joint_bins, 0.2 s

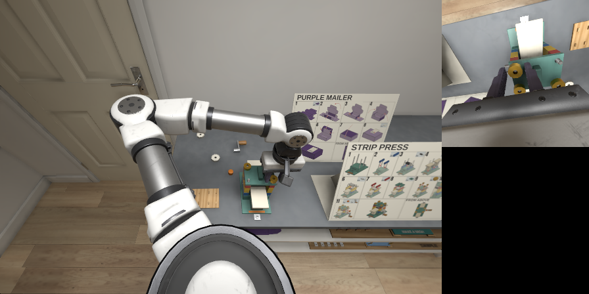R joints -37 97 90 133 85 85 81, 544 -175 155, 0 0 -100, -5 100 0, 36. Torso joints 685. Base. Head 0 50. Camera 247 0 672, 64 0 -77, 0 -100 0

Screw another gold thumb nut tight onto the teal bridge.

128 132 130 128 126 124 46 83 128 128 128 128 128 128
